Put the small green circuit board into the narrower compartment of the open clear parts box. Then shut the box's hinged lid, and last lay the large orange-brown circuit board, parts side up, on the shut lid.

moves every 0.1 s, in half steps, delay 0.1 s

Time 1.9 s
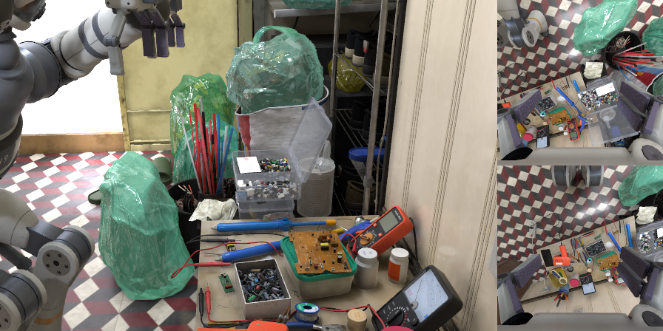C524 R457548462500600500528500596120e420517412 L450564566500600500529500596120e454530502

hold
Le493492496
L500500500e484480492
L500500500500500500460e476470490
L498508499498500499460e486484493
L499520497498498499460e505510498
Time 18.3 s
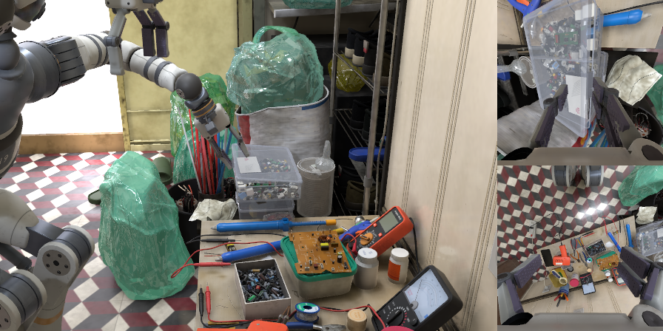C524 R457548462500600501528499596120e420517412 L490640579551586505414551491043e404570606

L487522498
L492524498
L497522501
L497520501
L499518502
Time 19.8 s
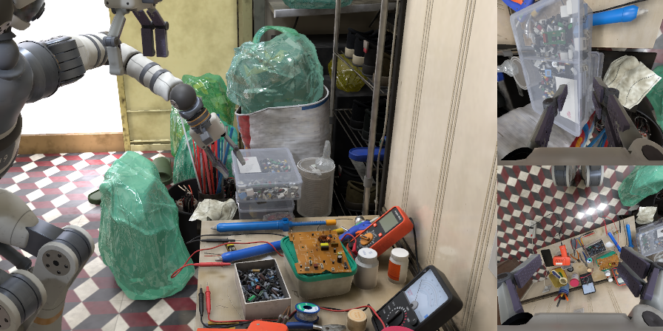C524 R456548462500600501528499596120e420517412 L488644579553585505416553492043e404570606

hold
hold
hold
hold
hold
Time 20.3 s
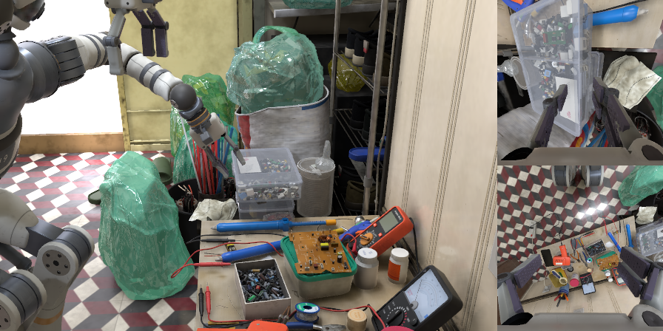C524 R456548462500600501528499596120e420517412 L488644579553585505416553492043e404570606

hold
hold
hold
hold
hold
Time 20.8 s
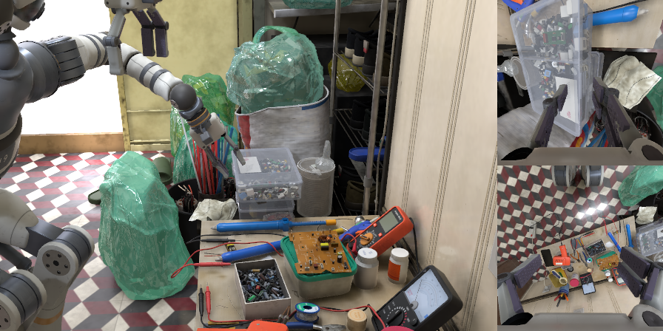C524 R456548462500600501528499596120e420517412 L488644579553585505416553492043e404570606

hold
hold
hold
hold
hold
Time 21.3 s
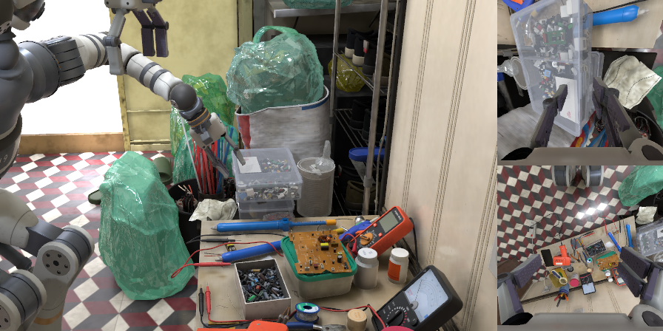C524 R456548462500600501528499596120e420517412 L489644579553585505416553492044e404570606

hold
hold
hold
hold
hold
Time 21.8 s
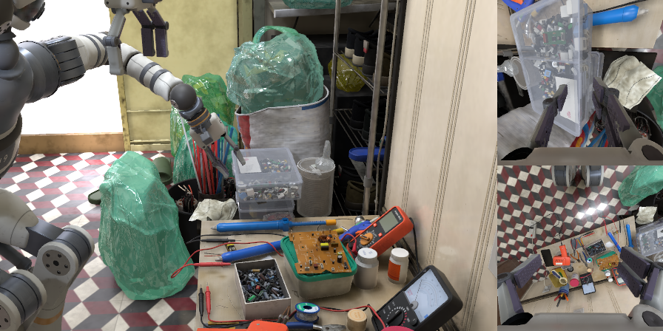C524 R456548462500600501528499596120e420517412 L489644579553585505416553492044e404570606

hold
hold
hold
hold
hold
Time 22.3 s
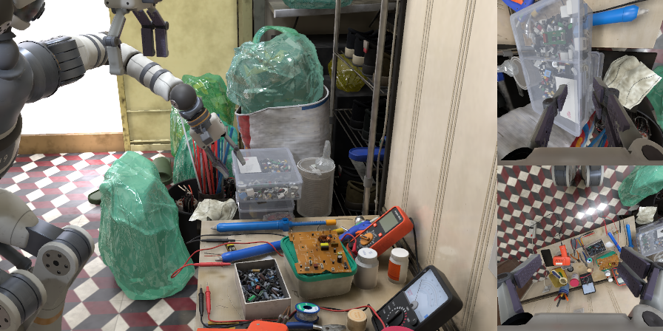C524 R456548462500600501528499596120e420517412 L489644579553585505416553492044e404570606

hold
hold
hold
hold
hold
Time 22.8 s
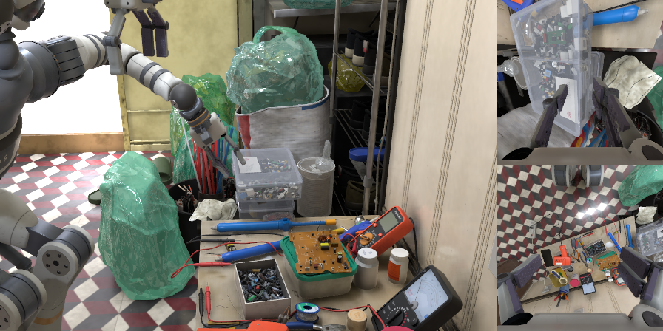C524 R456548462500600501528499596120e420517412 L489644579553585505416553492044e404570606

hold
hold
hold
L497512501
L497502501
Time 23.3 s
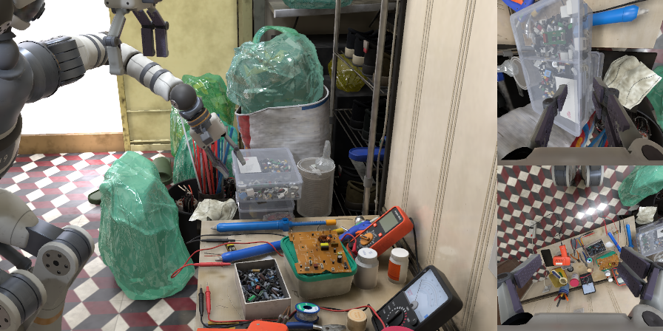C524 R456548462500600501528499596120e420517412 L489644579552585505415553492043e404570606

L497488501
L498456499
L505426494
L521424470499500506500
L542438443498502508500
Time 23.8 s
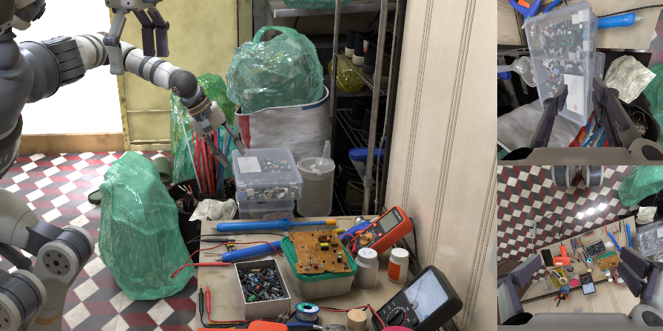C524 R456548462500600500528500596120e420517412 L490633577550587505414550491043e403570606

L559458422499502511500
L563472413498502513500
L564482407496502512500
L567482406496502512500
L566482408497502510500
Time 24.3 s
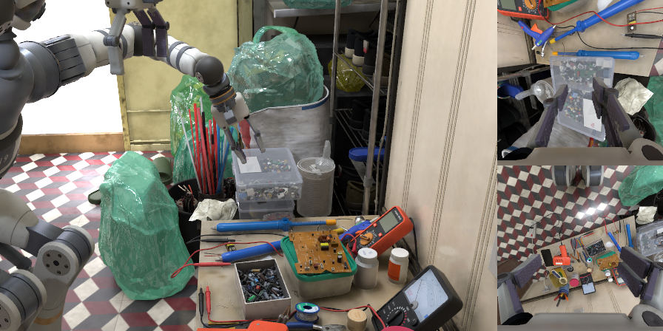C524 R457548462500600500528500596120e420517412 L507625553539592502408539492043e432561598

L565480409497502510500
L563482408497502510500
L565482409496502512500
L565482409495502511500
L567482410496502509500
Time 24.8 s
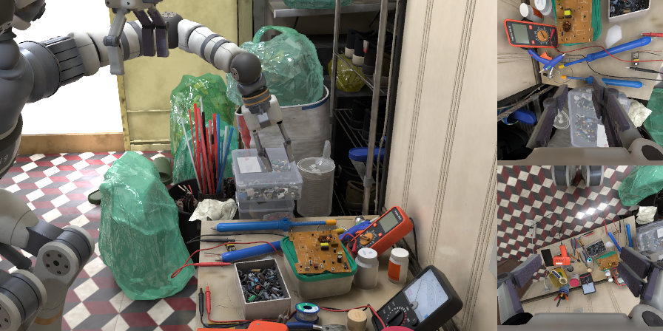C524 R457548462500600500528500596120e420517412 L523620529529596499405529492043e455553577

L567482410496502509500
L567482410497502510500e554506386
L562484415498502508500
L552486425496502507500
L540488446496502503500
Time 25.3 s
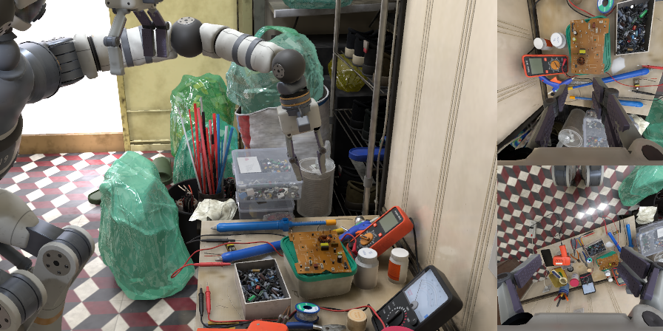C524 R457548462500600500528500596120e420517412 L536617510521598497402520493043e468554548

L528494467497502501500
L513498487
L506500496
hold
hold
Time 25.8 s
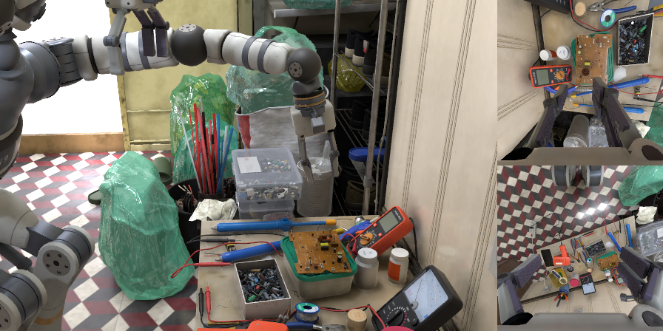C524 R457548462500600500528500596120e420517412 L540616505520598496402520494043e469555539

hold
hold
hold
L501500503
hold
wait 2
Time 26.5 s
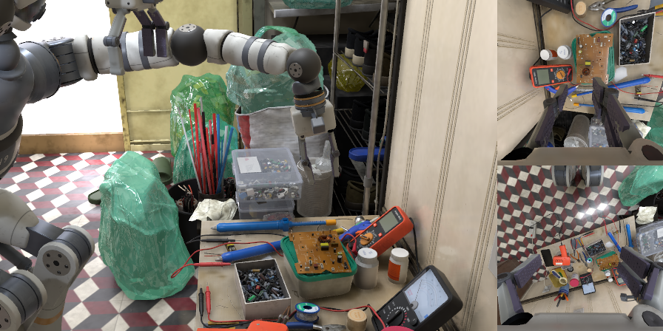C524 R457548462500600501528499596120e420517412 L540616506520598496402520494043e469555540

hold
R502508501 L500508500
R503522499e505520498 L501522498502500501500e504500493
R503538499e513542495 L501540498e506504492
R504550497501500503500e521560493 L502554501501500503500e507512495
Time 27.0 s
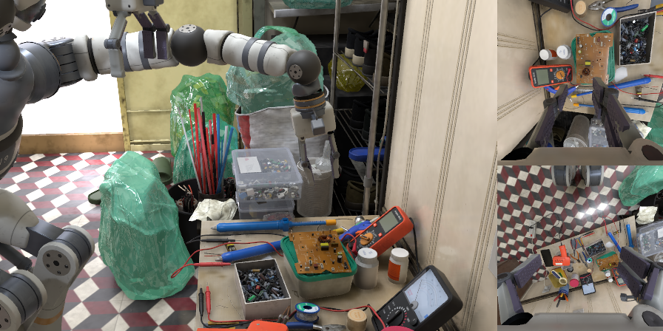C524 R457552462500600500528500596120e421521411 L540620505520598497402519494043e470556539

R502554501e524564492 L502554501e506514496
R500554500e524566492 L500554500e508518497
R500546500e521560495 L500546500e506518501
R500544500e521558495 L500542500e505518498
R500540500e517552497 L500536500e504514496
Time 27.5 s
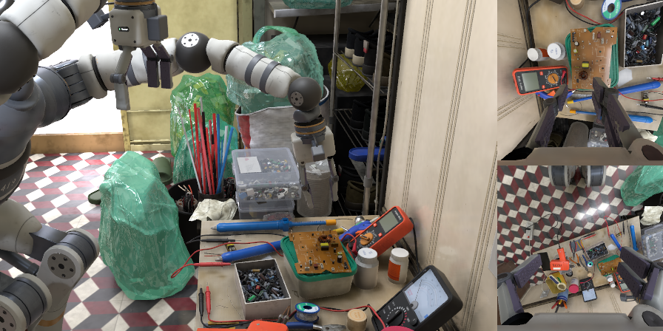C524 R457564462499600501528499596120e427537409 L540632505519598496402519494043e472560538

R500542500500500500500e518552495 L500538500500500500500e503514495
R503540499e515548496 L500534500e504514493
R508544497e513546495 L500536500e501512489
R508542497501500503500e511542496 L500536500e499510484
R492534503500500500500e509538495 L499534502500500500500e497506479
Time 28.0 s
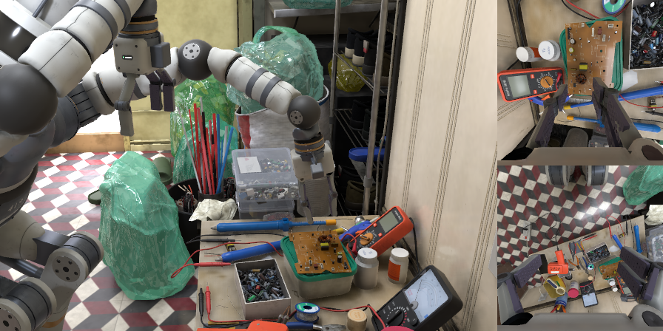C524 R458576462499600501528499596120e431549408 L540643505519598496402519494043e472564536

R487520505499500497500e504528500 L500524500e496500476
Le495496475
R498502499 L500502500
L497500501500500500500
hold
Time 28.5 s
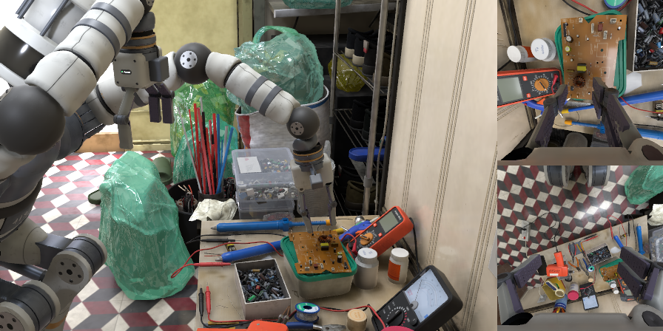C524 R457578462500600501528499596120e431553408 L540646506520598496402519494043e471563532

L500502500
hold
hold
hold
hold
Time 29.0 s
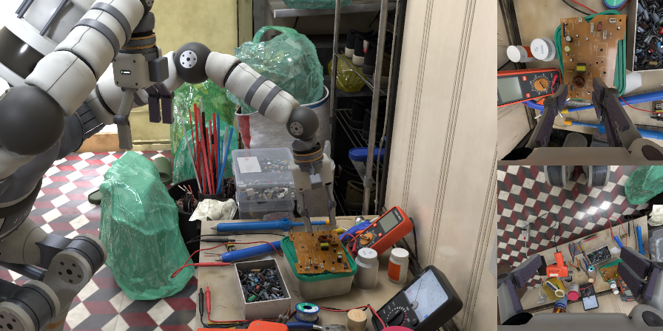C524 R457578462500600501528499596120e431553408 L540646506520598496402519494043e471563532

hold
hold
hold
hold
hold
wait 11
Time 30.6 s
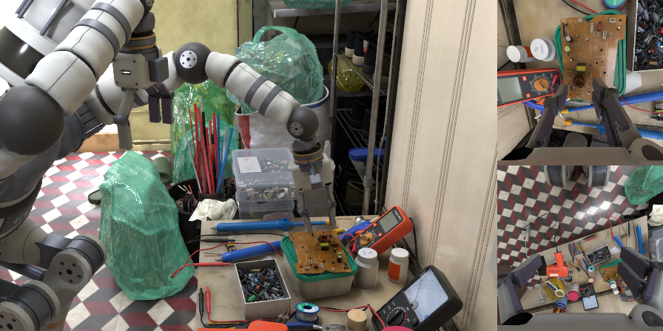C524 R457578462500600501528499596120e431553408 L540646506520598496402519494043e471563532

hold
hold
hold
hold
hold
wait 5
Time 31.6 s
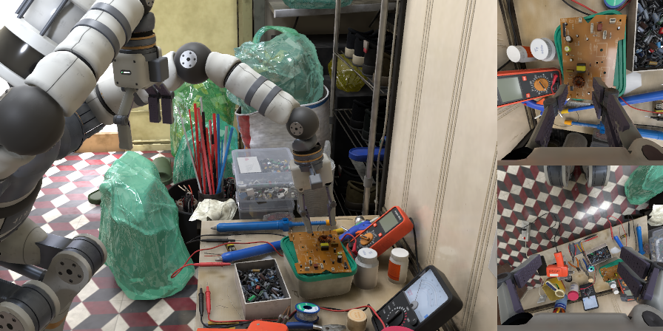C524 R457578462500600501528499596120e431553408 L540646506520598496402519494043e471563532

hold
hold
hold
hold
hold
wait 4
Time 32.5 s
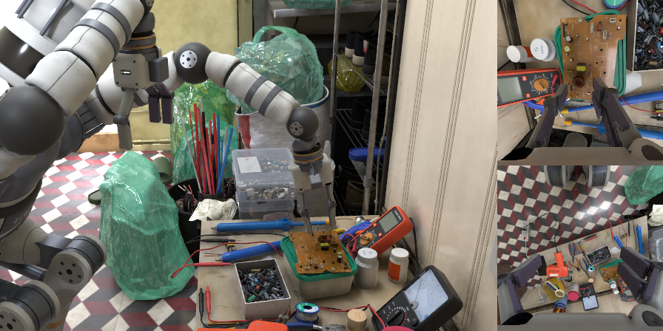C524 R457578462500600501528499596120e431553408 L540646506520598496402519494043e471563532

hold
hold
hold
hold
L505506498500500504500
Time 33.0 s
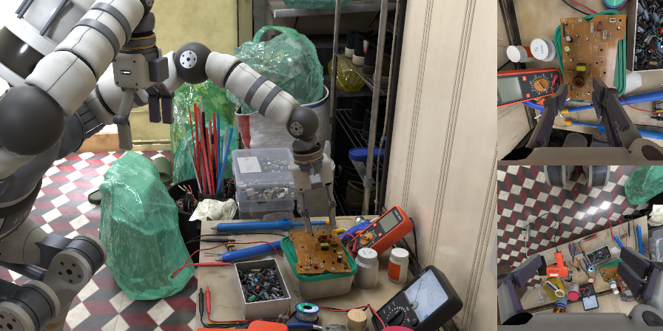C524 R457578462500600501528499596120e431553408 L540646506520598496402519494043e471563532

L511516496500500509500
L514530494498500513500
L514540494498500513500
L509538495
L504528497
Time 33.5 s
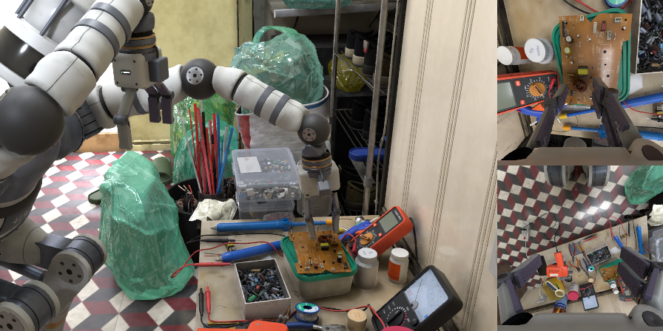C524 R457578462500600501528499596120e431553408 L543653504511599495401510494043e476576528

hold
L500504500500500500500
hold
L500500500500500500475
hold
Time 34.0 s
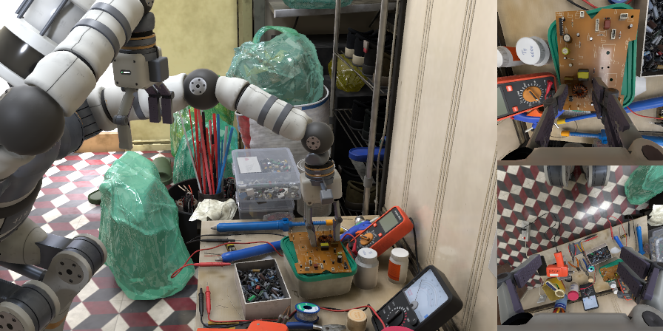C524 R457578462500600501528499596120e431553408 L543655504511599495401510494043e476577527

hold
hold
hold
hold
hold
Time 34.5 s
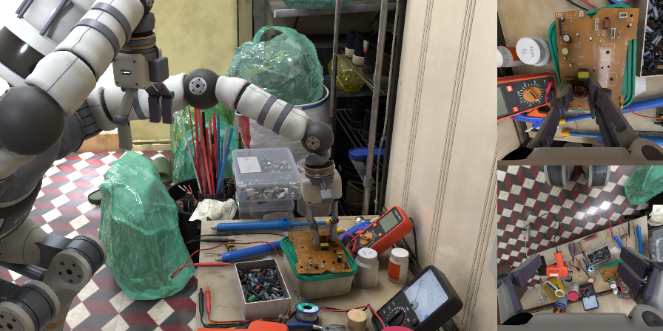C524 R457578462500600501528499596120e431553408 L543655504511599495401511494027e476577527

L502490501
L500478504
L494458513
L489448522
L489452522
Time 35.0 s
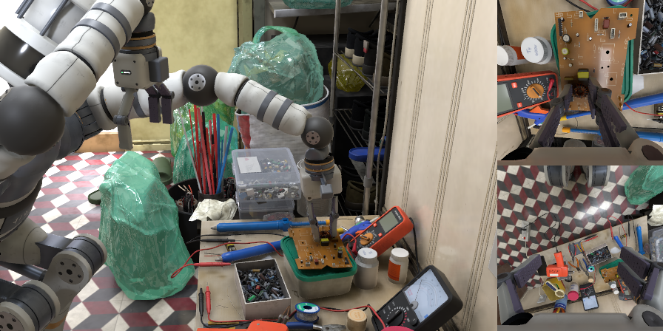C524 R457578462500600501528499596120e431553408 L542649506511599496401511494027e474571530

L492468516
L496486509
hold
L499500502
hold
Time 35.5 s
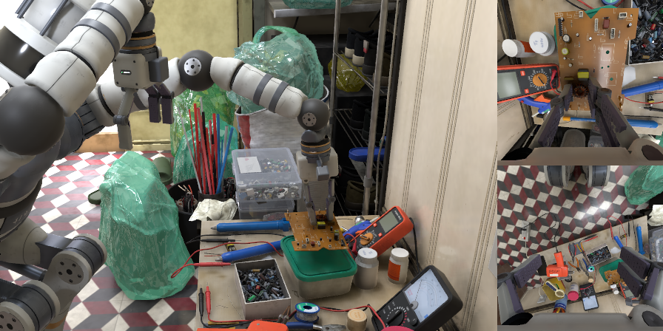C524 R457578462500600501528499596120e431553408 L541644509511599496401511494027e473568532

hold
hold
L497494510
L493484523
L484472546e484472550
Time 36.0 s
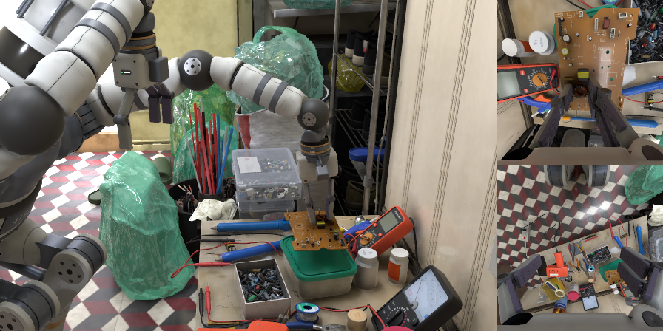C524 R457578462500600501528499596120e431553408 L541643510511599496401511494027e472566534

L476464562499500502500e482488596
L471458582e479512632
L471456595499498502500e474530634
L467464607e465538625
L466478610e460540608
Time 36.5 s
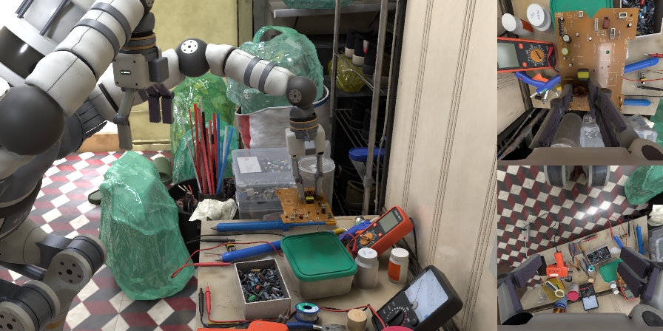C524 R457578462500600501528499596120e431553408 L534633529511599495401511493027e466568563

L463492611502496501500e455542596
L462498613e450546587
L462502613e452546574
L462502613e452552566
L463502611501498503500e452552557
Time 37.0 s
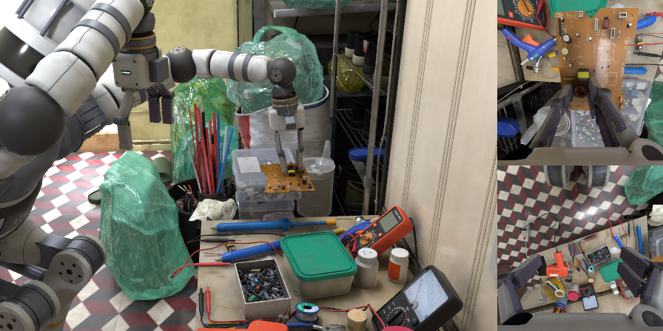C524 R457578462500600501528499596120e431553408 L524631560512599495401511492027e454579584

L462502613e455542547
L463502611e455536540
L465504608499498502500e461532534
L474516581e469524523
L483532552502498501500
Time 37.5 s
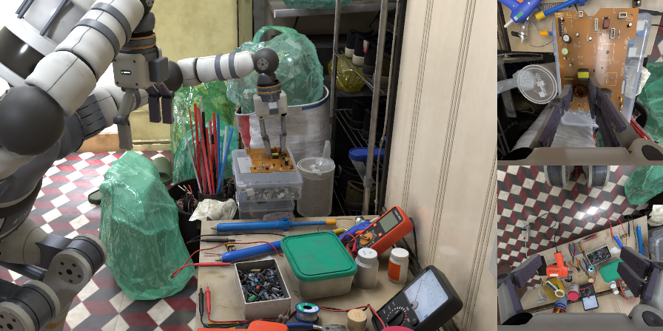C524 R457578462500600501528499596120e431553408 L516632586511599495401511490027e443588593

R500500500 L492534521
L496526507502500501515
L500514500
L500506500
hold
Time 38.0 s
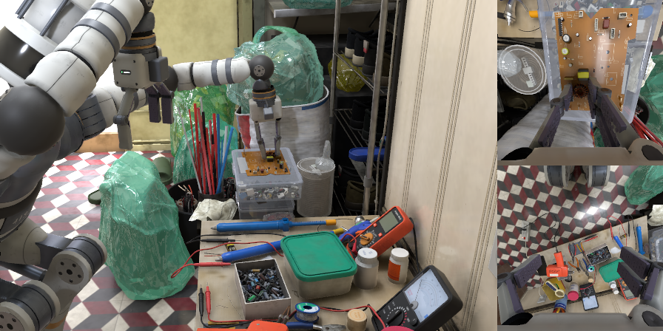C524 R457578462500600501528499596120e431553408 L515638588511599496401510490030e442590594

hold
hold
hold
hold
hold
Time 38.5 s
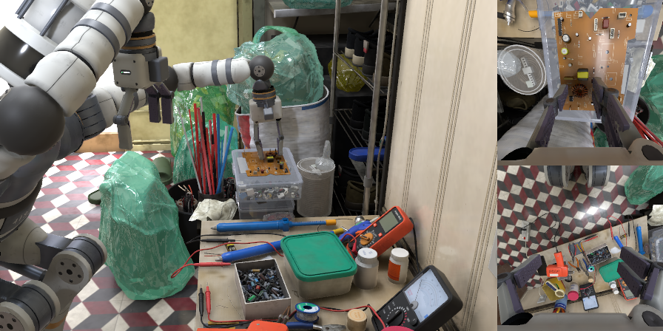C524 R457578462500600501528499596120e431553408 L515638588511599496401510490042e442590594

hold
L498500499
hold
hold
hold
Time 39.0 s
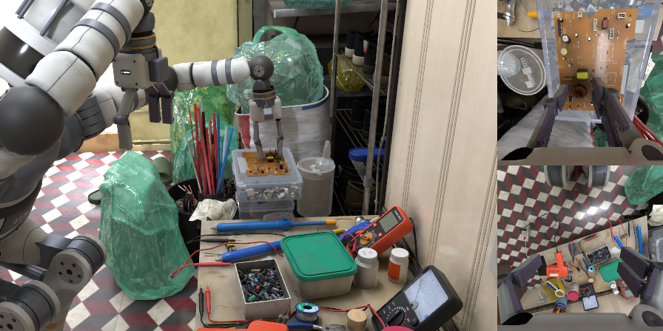C524 R457578462500600501528499596120e431553408 L515638588511599496401510490042e442590595

L500488500
L498472499500500500540
L492444498500500500540
L481422497500500500540
L470408497500500500540
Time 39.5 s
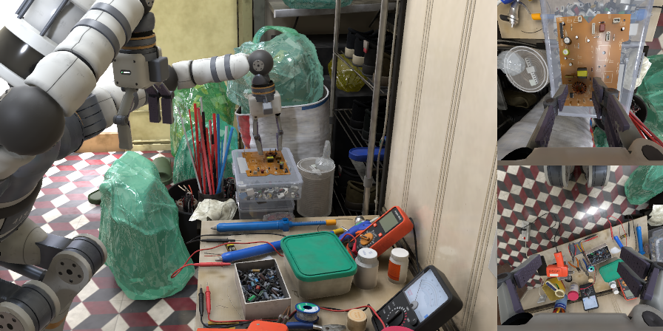C524 R457578462500600501528499596120e431553408 L513628588511599496401511490044e441588595

L468414497500500500540e498492504
L474434498499500502540e503496499
L483460498499498502535
L492480498
hold
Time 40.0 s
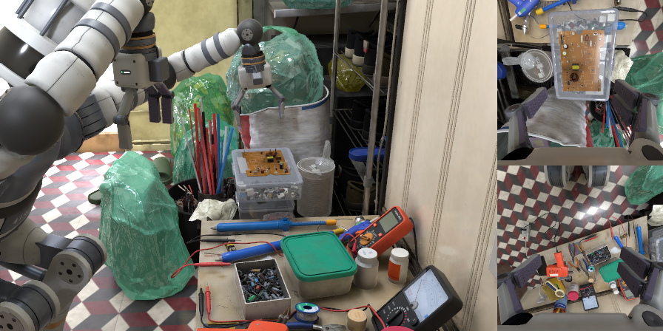C524 R457578462500600501528499596120e431553408 L507613587512599496401511490120e441587595

hold
hold
hold
hold
hold
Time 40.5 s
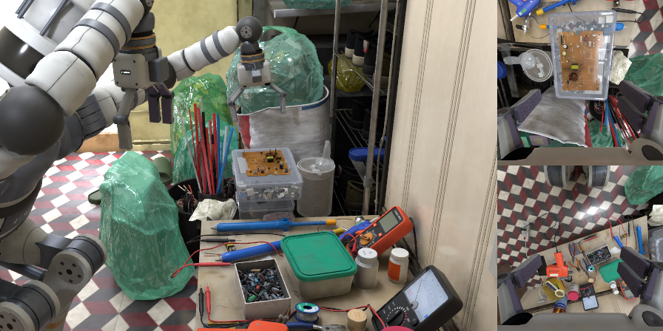C524 R457578462500600501528499596120e431553408 L507613587511599496401511489120e441586595

hold
hold
hold
hold
hold
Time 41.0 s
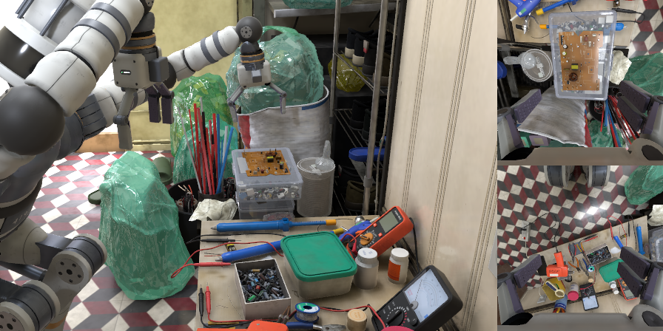C524 R457578462500600501528499596120e431553408 L507613587511599496401511489120e441586595

hold
hold
hold
hold
hold
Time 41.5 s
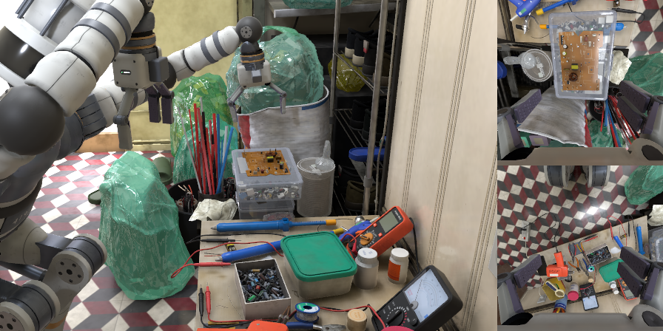C524 R457578462500600501528499596120e431553408 L507613587511599496401511489120e441586595

hold
hold
hold
hold
hold
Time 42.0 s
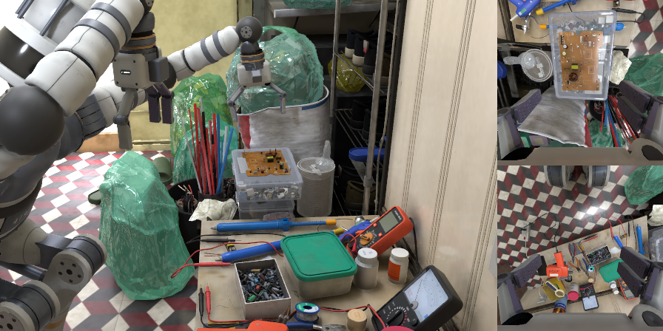C524 R457578462500600501528499596120e431553408 L507613587511599496401511489120e441586595

done
